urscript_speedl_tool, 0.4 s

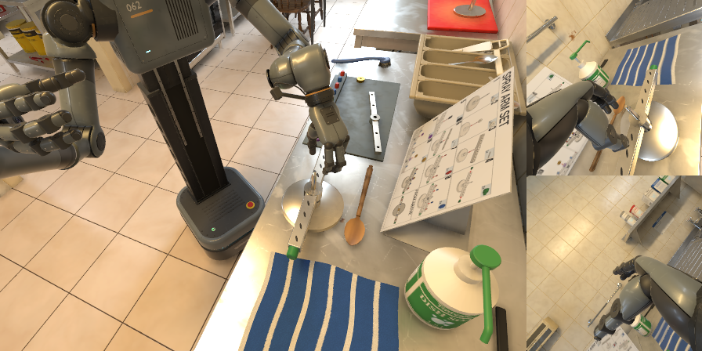R -268 180 310, 94 -11 32, 30 -18 -94, 96, tips 17 -13 122, 29 106 123, 6 107 125, -18 107 121. L 98 511 469, -5 100 -3, -44 0 90, 55, tips 17 -7 124, 26 -78 125, 6 -79 125, -13 -40 67. Base. Camera 1529, -7 76 64, 100 9 0

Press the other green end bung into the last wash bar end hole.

speedl(in_tool([0.000, 0.000, 0.000, 0.00, 0.00, 0.00]), a=5) # right
rq_move(0) # right
set_thumb([0.000, 0.000, 0.000]) # right
set_index([0.000, 0.000, 0.000]) # right
set_middle([0.000, 0.000, 0.000]) # right
set_ring([0.000, 0.000, 0.000]) # right
speedl(in_tool([-0.170, 0.149, -0.005, -0.01, -0.17, -0.57]), a=5) # left
rq_move(152) # left
set_thumb([0.001, -0.014, 0.000]) # left
set_index([-0.001, 0.013, -0.001]) # left
set_middle([0.000, 0.012, -0.001]) # left
set_ring([0.000, 0.000, 0.000]) # left
set_base([0.000, 0.000, 0.000])
